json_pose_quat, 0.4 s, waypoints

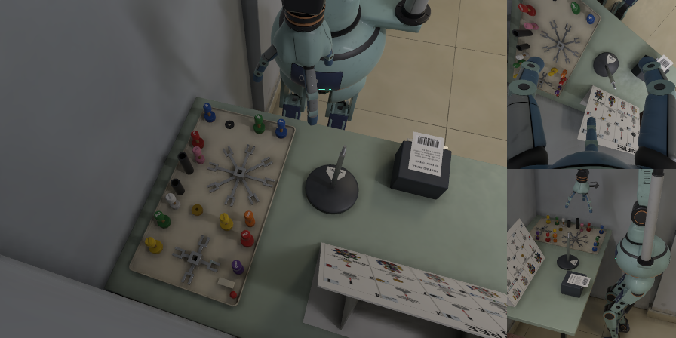R 347 1 1137, 0 0 -100, 0 100 0, 142, tips 0 -82 147, 71 41 147, -71 41 147. Base. Camera 794 82 1677, -42 -19 -89, -29 96 -7
{"arm": {"position": [0.347, 0.001, 1.137], "rotation": [0.000, 0.000, -1.000, -0.001], "gripper": 0.142, "thumb": [0.000, -0.082, 0.147], "index": [0.071, 0.041, 0.147], "middle": [-0.071, 0.041, 0.147]}, "base": [0.000, 0.000, 0.000]}

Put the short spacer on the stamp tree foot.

{"arm": {"position": [0.346, 0.002, 1.138], "rotation": [-0.001, 0.000, -1.000, 0.000]}, "base": [0.016, -0.017, -0.031]}
